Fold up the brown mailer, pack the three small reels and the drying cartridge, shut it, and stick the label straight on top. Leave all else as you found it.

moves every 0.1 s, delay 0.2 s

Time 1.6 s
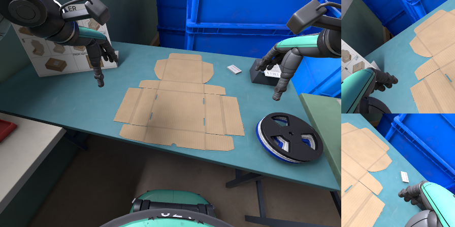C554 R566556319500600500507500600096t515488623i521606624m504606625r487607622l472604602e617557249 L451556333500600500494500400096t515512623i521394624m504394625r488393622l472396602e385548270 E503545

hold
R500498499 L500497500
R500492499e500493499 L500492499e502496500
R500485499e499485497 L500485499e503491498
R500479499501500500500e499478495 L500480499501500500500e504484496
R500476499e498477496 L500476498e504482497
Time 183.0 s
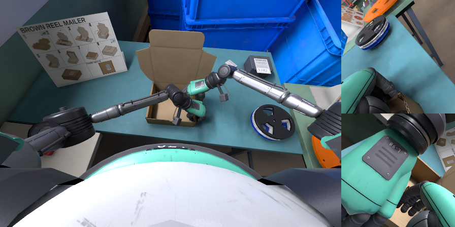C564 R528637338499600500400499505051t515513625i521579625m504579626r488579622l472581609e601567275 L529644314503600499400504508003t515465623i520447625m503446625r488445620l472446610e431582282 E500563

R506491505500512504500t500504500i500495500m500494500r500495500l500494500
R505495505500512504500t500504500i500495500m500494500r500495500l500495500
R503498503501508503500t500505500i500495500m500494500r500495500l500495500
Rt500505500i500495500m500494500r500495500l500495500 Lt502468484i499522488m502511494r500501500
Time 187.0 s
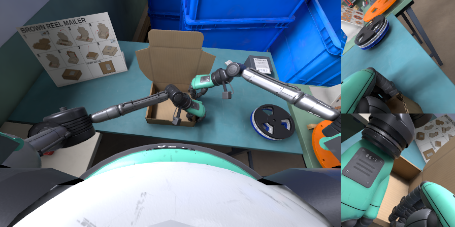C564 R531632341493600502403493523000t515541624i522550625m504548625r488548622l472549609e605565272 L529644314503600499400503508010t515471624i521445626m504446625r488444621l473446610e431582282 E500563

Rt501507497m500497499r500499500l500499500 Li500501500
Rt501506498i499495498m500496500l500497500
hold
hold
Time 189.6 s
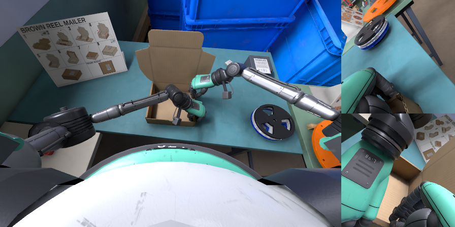C564 R531632341493600502403493523000t515541624i521551625m504548625r488547622l473549609e605565272 L529645314503600499400503509004t515466625i521447626m504447625r487447623l473447609e431582282 E500563

R501499500
R499499500
R498500500 Lm501503499r501505497l501501500
R498502500
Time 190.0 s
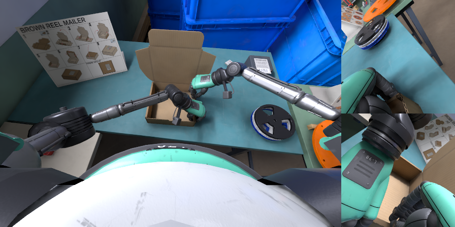C564 R531631340493600502403493523000t515542624i521551626m504548626r488547622l473549609e606565272 L529644314503600499400503509004t515467625i521447626m504447625r487447623l472447609e431582282 E500563

R499504500
R499506499t501508497 L500501500
R500508499t501507498
R500510499 L500502500
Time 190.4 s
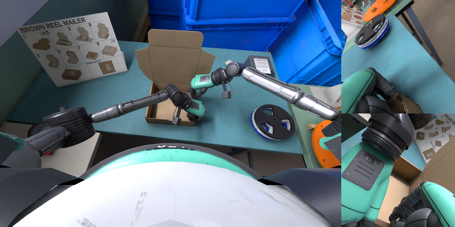C564 R530631341493600502403493523000t515542624i521551626m504547625r488547622l473549609e605565272 L529645315503600499400503508004t514467625i521448626m505447625r487447622l473447609e431582282 E500563

R499511499
R499513499 L500503500
R500514499
R500516499 L500504500
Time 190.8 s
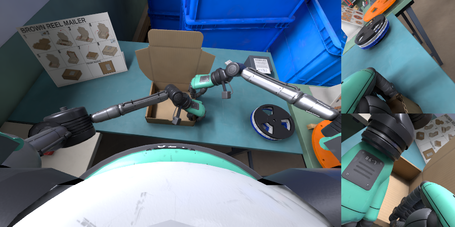C564 R530632341493600502403493523000t515542624i521551626m504547625r488547622l473549609e605565273 L529645315503600500400503508004t514467625i521448626m505447625r487448622l473447609e431582282 E500563

Li500508497r501504498
R499517499
hold
hold
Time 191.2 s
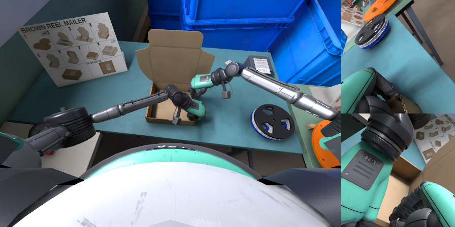C564 R530632342494600502403493523000t515542624i521551626m504547626r488547622l473549609e605565273 L529645315503600500400503508004t514467625i521448626m505447625r488448622l473447609e431582283 E500563

hold
R500512499 Lt502485496i499506498m500501499r500503498
R500508499 L500503500t501488496i499504498
R499503499 L500502500t501489497
R499499499 L500501500t501490498i499503499m500501500r500502499
Rt501504499i500497499m500502499r500504500l500504500 Lt501491498r500501499
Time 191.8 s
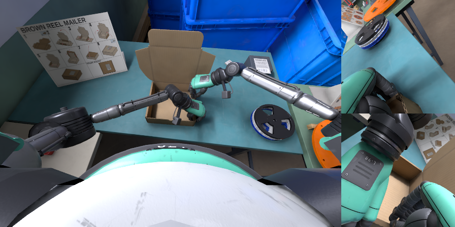C564 R530631341494600502403494523000t515542624i521551626m504547626r488547622l473549609e605565273 L529645315503600500400503508005t514467625i521448626m505447624r488448622l473447609e431582282 E500563

L499500500
R500499500i500496499 Lt501492498
Rt501506498 Lm500501499
Rt501505498 Lr501501500
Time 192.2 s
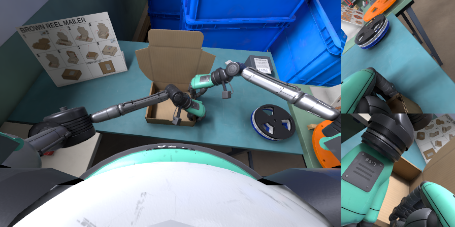C564 R530631340494600501403494523000t515542624i521551626m504548625r488549622l473550609e605565272 L529645314503600499400503508005t514467625i521447626m505447625r487447621l473447609e431582282 E500563

Rt501503499i499496498
hold
hold
Lt501493498i500503499m500501500
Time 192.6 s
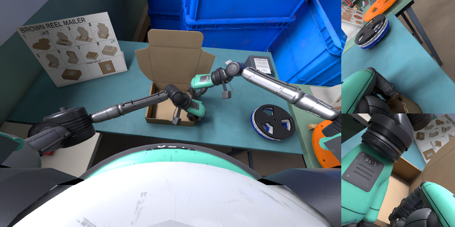C564 R530631340493600501403493523000t515543624i521552626m504550625r488551622l473553609e605565272 L529645314503600499400503508006t514467625i521447626m504446625r488446622l473447609e431582282 E500563

Ri500496499
hold
Ri500496499
Rt500502499i500497499
Lt500494499
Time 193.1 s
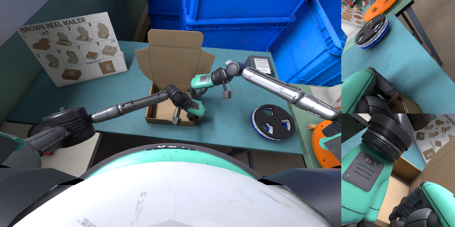C564 R530631340493600501403493523000t515543624i522552626m504550625r488551622l473553609e605565272 L529645314503600499400503508006t514467625i521447626m504446625r488446622l473447609e431582282 E500563

R500501500t500501499
R500503500 Lm499500500r500501500
R500504500i499498499 L500501500t501494499i500502499
R500505500 Ll499500500
R500507499 L500502500
R500510499t500501500
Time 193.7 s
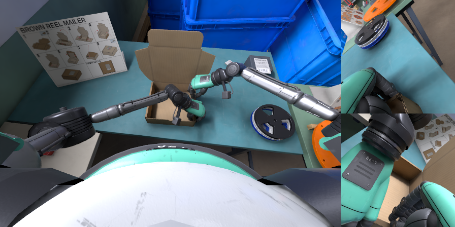C564 R530632341493600501403493523000t515542623i522551626m504550625r488551622l473553609e605565272 L529645314503600499400503508006t514467625i521447626m504446625r488446622l473447609e431582282 E500563

R500512499 L500503500l500501500
R500513499
R500515499 Ll501501500
R500516499 L501503501t501495499
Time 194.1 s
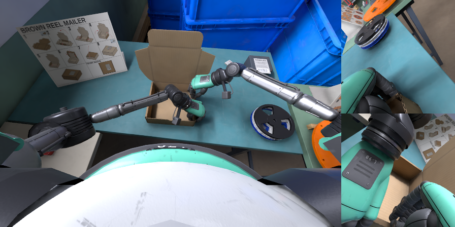C564 R530632341493600502403493523000t515543623i521552626m504550625r488551622l473553609e605566272 L529645315503600500400503508006t514467625i521447626m503446625r488446622l472447609e431582282 E500563

hold
Lm501499500
Rt500501501
L500502501
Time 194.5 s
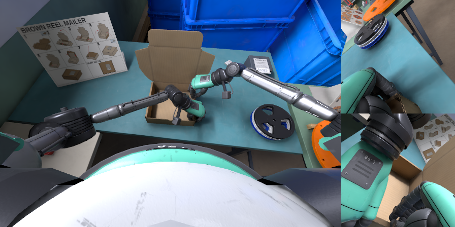C564 R531632342493600502403493523000t515543623i521553626m504550625r488551622l473553609e605566273 L529645315503600500400503508006t514468625i521447626m503446625r488447622l473447610e431582283 E500563

hold
Ri500496499
hold
hold
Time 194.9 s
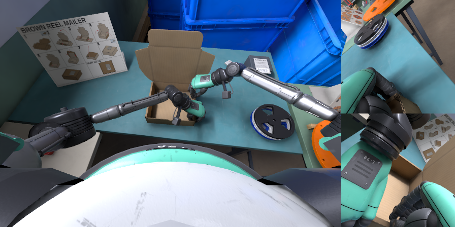C564 R531632342493600502403493523000t516544624i521553626m504550625r488551622l473553609e605566273 L529645315503600500400503508007t514468625i521447626m504445625r488447622l473447610e431582282 E500563

R499512499t500508497i499491497m501498499 Lt501497499i500501500
R499508499t502520491i498485494m501494498 L500501502t500501500i500501500r500501500
R499505499t504532482i497479490m501491495 L500500501i500499500m500499500r500499500l500499500
R498502499t506537478i497476488m501486494r500496500l500496500 L500499501t500502500i500498500m500498500r500498500l500498500
R498501500t506536477 Lt500502500i500497500m500497500r500497500l500497500
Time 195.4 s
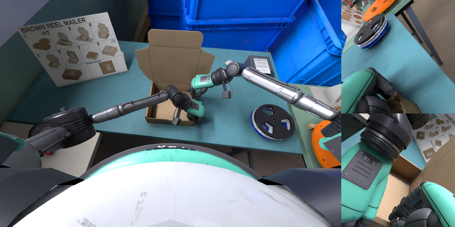C564 R531632341494600502403494523000t515544624i522552626m504550625r488551622l473553609e605565272 L529645315503600499400503508008t514468625i521446626m504445625r488447622l473447610e431582282 E500563

Rt506532480i497479489m501487494 Lt500502500i500497500m500496500r500496500l500496500
Rt502507497i499492497m501499498r500503500l500503500 Lt501501499i500494499m500496500r500493500l500494500
Rt502506498i499492497 Lt501498498l500494500
Rt503511496i498490496m500498498 Lt501496498l499494500
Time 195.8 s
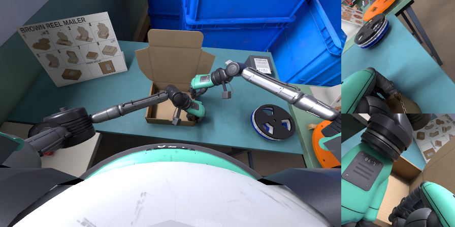C564 R530631340494600501403493523000t514548622i522551626m504547625r488547622l473549609e605565272 L529645314503600499400503508015t514472626i521444626m504442625r488444622l473444610e431582282 E500563

Rt504522489i497484492m500494496r500501500 Lt501495498r500499500
Rt504526486i497481491m500493496 Lt501495499r500502500l499500500
Rt505524487i498482492m501493496 Lt501490498i500505499m500503499r500506499l500505500
Rt504521489i497483493m501494497 Lt502483496i499509497m500505498
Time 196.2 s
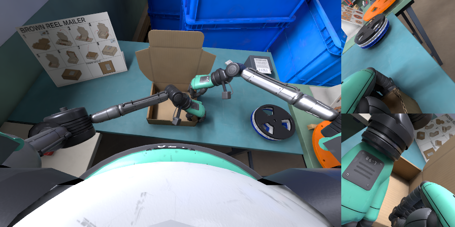C564 R530632340493600501403493523000t514547623i521552626m504549625r488551622l472553609e605566272 L529645314503600499400503508019t515472624i521438625m504438625r488438622l473437610e431582281 E500563

Rt503513493i498489495m501496498 Lt502476492i499513495m500507497
Rt501505497i498493497m500498499 Lt502482494i499510497r500504499
Rt500498500i497500500m500499500 L500499499t501489496i500507498m500504499
Rt500495500i499500500m499500500 Lt501492498i500505499m500503500
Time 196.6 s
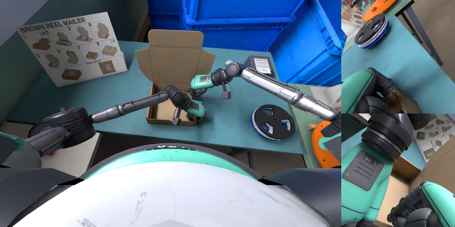C564 R530632340493600501403493523000t514550622i524548625m504550625r488551622l472553609e605566272 L529645314503600499400503508006t515463623i521442624m504442624r488442622l473442610e431582281 E500563

Ri500499500 Lt500495499i500502500m500500501r500502499
Ri500499500 Lt500498499i500501500m500499500
Lt500499499i500499500m500498500r500501500
Rt500498501m500501501 Lt499500500i500499500
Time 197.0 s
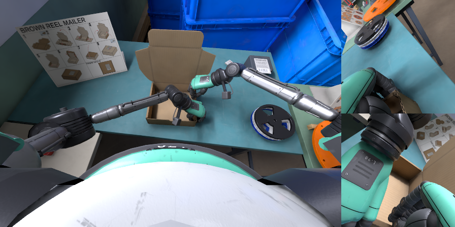C564 R530632340493600501403493523000t513546621i523550626m503550625r488551622l472553609e605566272 L529645314503600499400503508006t515464623i521443624m504443624r487443622l473442610e431582281 E500563

Lt499501500i500499500
hold
Li500499500m500499501
Rt500498500i500501500 Lt500499500
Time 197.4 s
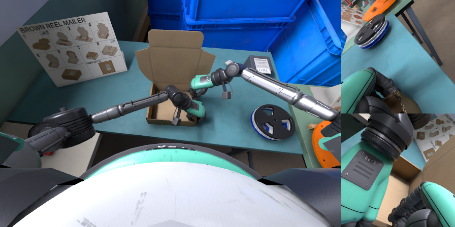C564 R530632340493600501403493523000t513546621i523550626m503550625r488551622l472553609e605566272 L529645314503600499400503508011t514467624i521441625m504441624r487442622l473442610e431582281 E500563

Lt501497499i500501500
R500499499 Lt501495499m500501500
R501495499i501502501
R503491500 Ll500501500
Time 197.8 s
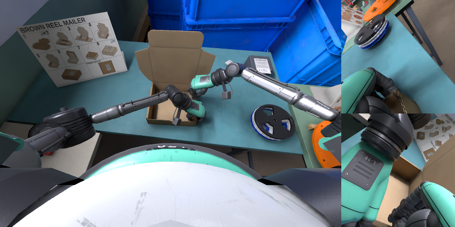C564 R530632340493600501403493523000t513545621i522549625m503550626r488551622l472553609e605566272 L529645314503600499400503508014t514469624i521440625m504440625r487442622l473442610e431582281 E500563

R505493500 Lt501497500
R507498499
R505502499 Lt500499500
R502504500
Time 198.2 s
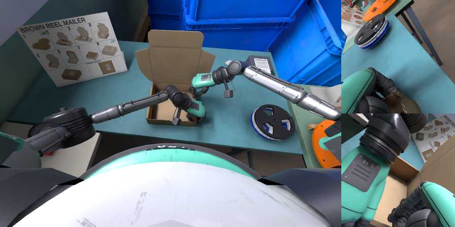C564 R531629340493600502403493523000t513545621i523550626m503550626r488551622l472553609e606564271 L529645314503600499400503508011t515467624i521441625m504441625r487442622l473442610e431582281 E500563

R500505500 Li500499500
R499505500m501500499 L500500500
R499504500 Lt501499500
R500505499 L501501500
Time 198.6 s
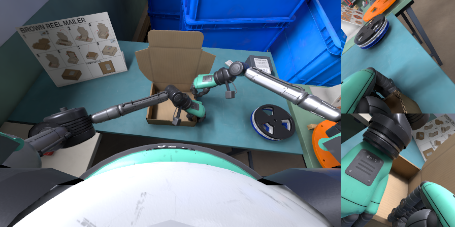C564 R533631340493600501403493523000t513544621i523550626m503550626r488551622l472553609e606565271 L529645314503600499400503508012t515468624i521441625m504441625r487442622l473442610e431582281 E500563

R500506498
R500507498 L500502500
R501509498t500499500 L500502500
R501511498m499502502 L500502500
